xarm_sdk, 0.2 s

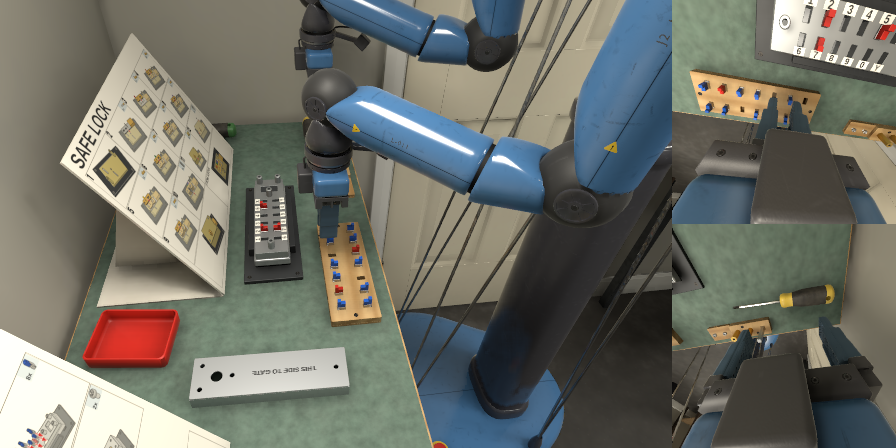R 329 -326 114, 0 0 -100, 0 -100 0, 94. L 349 13 70, 1 0 -100, 0 -100 0, 20. Base. Camera 419 570 575, -11 -74 -67, -99 13 2
right.set_servo_cartesian([328.9, -325.9, 114.2, -180.0, 0.0, 0.0])
right.set_gripper_position(850)
left.set_servo_cartesian([348.6, 12.9, 70.2, -179.8, -0.4, 0.0])
left.set_gripper_position(183)
base.move(0.0, 0.0, 0.0)

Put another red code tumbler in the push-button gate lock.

right.set_servo_cartesian([329.4, -326.0, 114.0, -180.0, 0.0, 0.0])
left.set_servo_cartesian([319.2, 22.9, 61.6, -179.8, -0.2, 0.0])
base.move(0.1, 0.0, 0.0)
